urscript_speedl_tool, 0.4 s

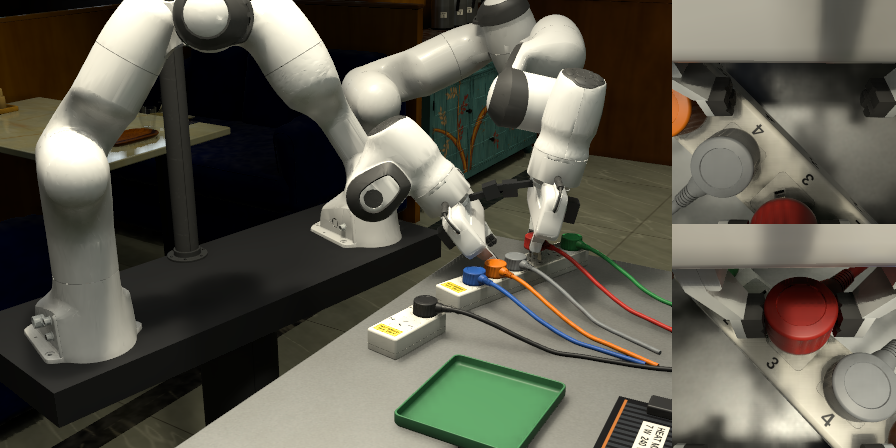R 255 538 1354, 64 76 -9, -15 1 -99, 80. L 326 514 1335, -21 98 3, 14 0 99, 36. Camera 588, -1 34 94, 100 2 0

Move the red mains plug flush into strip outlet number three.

speedl(in_tool([0.000, 0.000, 0.000, 0.00, 0.00, 0.00]), a=5) # right
rq_move(0) # right
speedl(in_tool([-0.004, -0.001, 0.003, 0.00, 0.00, 0.00]), a=5) # left
rq_move(255) # left
